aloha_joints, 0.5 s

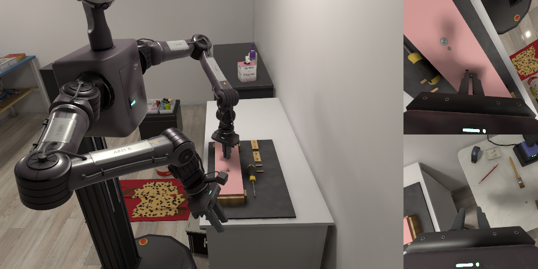R joints 73 77 -86 125 -64 -33 -40, 455 -306 222, 45 -8 -89, -17 -99 0, 26. L joints 86 49 -124 102 -54 -10 -162, 411 250 72, 0 -1 -100, -85 53 0, 8. Torso joints 809. Base. Camera 551 -907 863, -18 85 -50, 98 17 -7
[1.500, 0.863, -2.166, 1.778, -0.934, -0.167, -2.833, 0.07, 1.265, 1.347, -1.503, 2.186, -1.119, -0.570, -0.694, 0.24, 0.809, 0.000, 0.000, 0.000]

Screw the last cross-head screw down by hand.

[1.400, 0.896, -2.023, 1.765, -1.010, -0.212, -1.993, 0.12, 1.267, 1.348, -1.501, 2.187, -1.122, -0.568, -0.692, 0.24, 0.809, 0.000, 0.000, 0.000]
